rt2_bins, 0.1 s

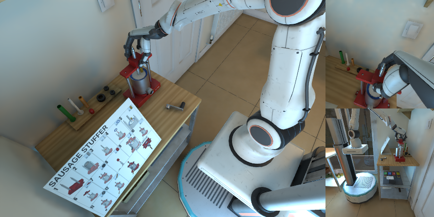R 679 -9 1027, 10 41 -91, 99 -1 10, 43, tips 21 34 176, 33 99 178, 8 99 178, -15 61 79, -31 60 72. Base. Camera 157 374 1614, 36 -37 -86, -77 -63 -5

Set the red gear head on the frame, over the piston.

0 128 128 126 128 128 128 202 128 128 128 128 128 128 128 128 128 128 128 128 128 128 128 128 128 128
